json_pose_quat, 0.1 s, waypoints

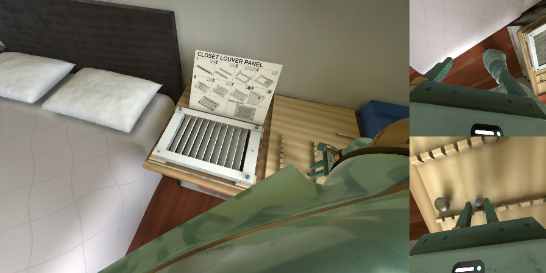R 125 -574 829, 18 18 -97, 71 -71 0, 28. L 391 413 1369, 0 0 -100, 0 -100 0, 110. Base. Head -28 56. Camera 88 -33 1516, 49 -26 -83, -47 -88 0
{"right": {"position": [0.125, -0.574, 0.829], "rotation": [0.047, -0.916, -0.379, -0.120], "gripper": 0.028}, "left": {"position": [0.391, 0.413, 1.369], "rotation": [0.001, -1.000, 0.000, 0.001], "gripper": 0.110}, "base": [0.000, 0.000, 0.000], "head": [-0.488, 0.978]}

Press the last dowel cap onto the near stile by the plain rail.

{"right": {"position": [0.123, -0.574, 0.809]}, "left": {"position": [0.392, 0.413, 1.369], "rotation": [0.000, -1.000, 0.000, 0.001]}, "head": [-0.481, 0.976]}
